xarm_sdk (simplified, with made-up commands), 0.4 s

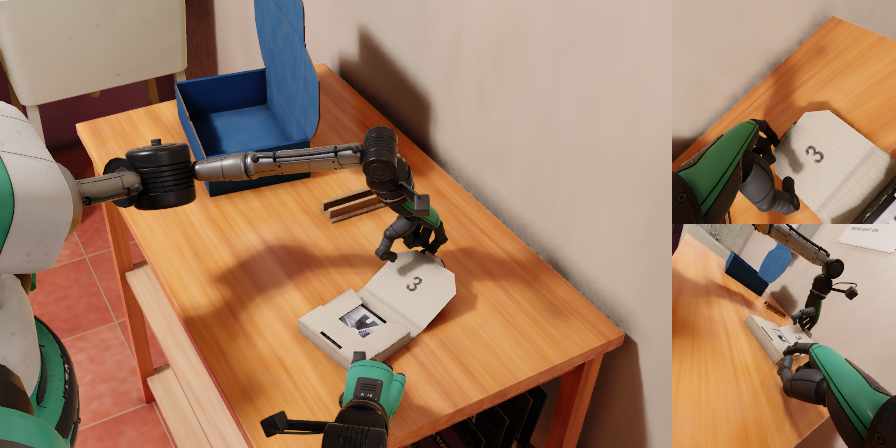R 493 34 6, 19 36 -91, 42 81 41, 0, tips 32 78 95, 29 109 121, 5 40 64, -10 38 59, -22 37 54. L 641 270 37, -26 -4 -96, -95 -19 26, 29, tips 16 -17 107, 16 -78 108, 6 -43 74, -10 -41 66, -21 -39 60. Camera 238 -678 924, 22 75 -62, 96 -28 0
right.set_servo_cartesian([493.5, 34.2, 6.1, 155.7, 0.2, 152.6])
right.set_gripper_position(0)
right.move_thumb(32.2, 77.5, 94.7)
right.move_index(29.0, 109.4, 121.0)
right.move_middle(5.1, 40.0, 64.1)
right.move_ring(-9.8, 37.8, 58.6)
right.move_little(-22.1, 37.1, 54.5)
left.set_servo_cartesian([640.5, 270.5, 36.6, 164.8, 0.5, -79.0])
left.set_gripper_position(257)
left.move_thumb(15.6, -16.6, 106.7)
left.move_index(15.9, -77.7, 107.7)
left.move_middle(6.0, -43.4, 74.5)
left.move_ring(-9.6, -40.7, 65.7)
left.move_little(-21.3, -39.2, 59.5)

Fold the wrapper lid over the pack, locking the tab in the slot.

right.set_servo_cartesian([492.6, 32.0, -4.8, 157.8, 0.3, 152.5])
right.move_thumb(32.7, 78.1, 94.3)
right.move_index(26.0, 96.5, 126.2)
right.move_middle(5.1, 40.1, 64.0)
right.move_ring(-9.9, 37.9, 58.5)
right.move_little(-22.0, 37.1, 54.5)
left.set_servo_cartesian([588.7, 247.5, 98.0, 169.5, 0.5, -81.9])
left.set_gripper_position(258)
left.move_thumb(15.4, -16.5, 106.7)
left.move_index(15.8, -76.6, 107.4)
left.move_middle(6.0, -43.7, 74.1)
left.move_ring(-9.7, -40.8, 65.3)
left.move_little(-20.9, -39.2, 59.3)
